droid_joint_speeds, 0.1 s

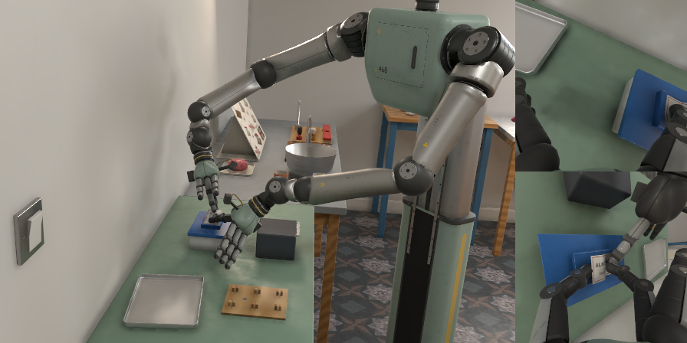R joints 49 50 -69 69 -56 21 43, 555 -255 93, 9 66 -75, 50 62 61, 17, tips 0 -20 144, 23 102 130, 0 15 146, -23 101 131. L joints 31 3 -69 66 7 -40 145, 622 -128 49, 68 -32 -66, -31 -94 13, 126, tips 0 103 124, 23 -102 129, 0 -102 129, -23 -102 129. Torso joints 932. Base. Camera 1340 1226 754, -51 -81 -31, -85 52 5

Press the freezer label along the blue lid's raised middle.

[0.30, -0.21, -0.18, -0.18, -0.43, -0.27, 0.19, 0.85, 0.000, 0.000, 0.000, 0.000, 0.000, 0.000, 0.000, 0.000, 0.000, 0.000, 0.000, 0.000, 0.00, 0.00, 0.00, 0.00, 0.00, 0.00, 0.00, 0.00, 0.000, 0.000, 0.000, 0.000, 0.000, 0.000, 0.000, 0.000, 0.000, 0.000, 0.000, 0.000, 0.000, 0.000, 0.000, 0.00]
